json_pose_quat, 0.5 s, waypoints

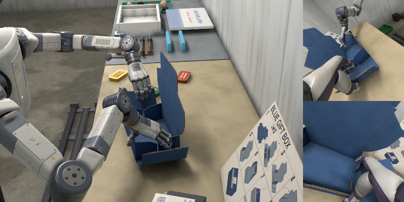R 530 -93 49, -4 19 -98, 100 -8 -6, 96, tips 15 -21 118, 21 115 119, 4 116 120, -13 116 116, -28 112 97. L 529 227 74, 9 -17 -98, -8 98 -17, 37, tips 15 -21 124, 21 -73 125, 4 -74 125, -12 -73 122, -27 -74 109. Base. Camera 419 -1236 843, 10 87 -48, 99 -13 -4
{"right": {"position": [0.530, -0.093, 0.049], "rotation": [0.085, -0.732, -0.674, -0.048], "gripper": 0.096, "thumb": [0.015, -0.021, 0.118], "index": [0.021, 0.115, 0.119], "middle": [0.004, 0.116, 0.120], "ring": [-0.013, 0.116, 0.116], "little": [-0.028, 0.112, 0.097]}, "left": {"position": [0.529, 0.227, 0.074], "rotation": [0.039, -0.046, 0.995, -0.085], "gripper": 0.037, "thumb": [0.015, -0.021, 0.124], "index": [0.021, -0.073, 0.125], "middle": [0.004, -0.074, 0.125], "ring": [-0.012, -0.073, 0.122], "little": [-0.027, -0.074, 0.109]}, "base": [0.000, 0.000, 0.000]}

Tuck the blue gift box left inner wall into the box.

{"right": {"position": [0.529, -0.092, 0.041], "rotation": [0.095, -0.732, -0.673, -0.049], "thumb": [0.016, -0.020, 0.119], "index": [0.013, 0.111, 0.120], "middle": [0.013, 0.117, 0.119], "ring": [-0.013, 0.117, 0.116], "little": [-0.028, 0.113, 0.096]}, "left": {"position": [0.530, 0.227, 0.074], "rotation": [0.038, -0.049, 0.995, -0.080], "gripper": 0.029, "thumb": [0.015, -0.026, 0.124], "index": [0.021, -0.069, 0.125], "middle": [0.004, -0.071, 0.125], "ring": [-0.012, -0.069, 0.122], "little": [-0.027, -0.070, 0.109]}}
